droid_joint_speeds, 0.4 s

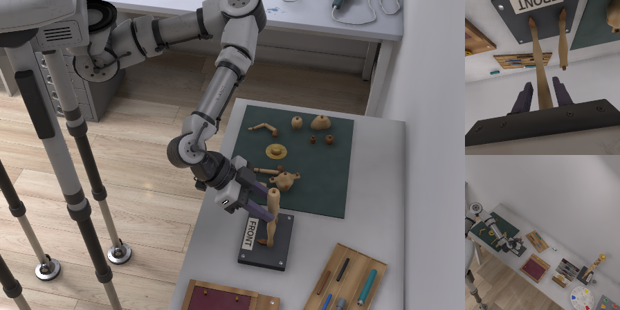R joints 3 106 101 128 133 89 66, 559 -416 160, 71 -33 -62, 41 91 -2, 40. Torso joints 632. Base. Camera 342 -1086 1098, 14 66 -74, 98 -21 -1

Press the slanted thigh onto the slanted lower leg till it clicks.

[-0.11, 0.05, -0.24, 0.20, -0.37, 0.09, 0.04, 0.63, -0.001, 0.000, 0.000, 0.000]
